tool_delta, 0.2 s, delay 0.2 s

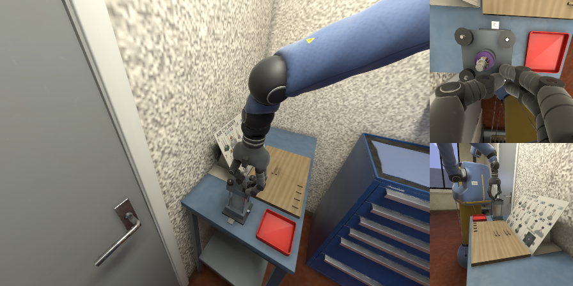R 105 418 364, 0 100 2, 84 1 -54, 0, tips 0 -6 172, 15 6 175, -15 17 178. Base. Camera 619, 0 56 83, 100 0 0

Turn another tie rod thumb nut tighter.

R494501504499499502515t500484504i500515503m500504500 B500500500
